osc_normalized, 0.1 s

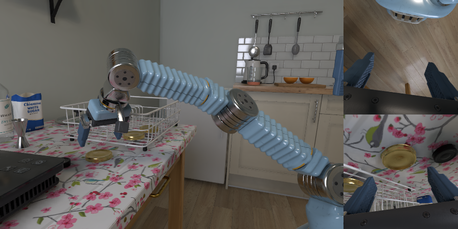R 639 -502 65, 15 -55 -82, 97 26 0, 94. L 309 -44 223, 0 0 -100, 0 100 0, 94. Camera 733 95 242, -46 -87 -19, -89 46 2

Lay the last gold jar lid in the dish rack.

[0.000, 0.000, 0.000, 0.000, 0.000, 0.000, -1.00, 0.000, 0.000, 0.000, 0.000, 0.000, 0.000, -1.00]
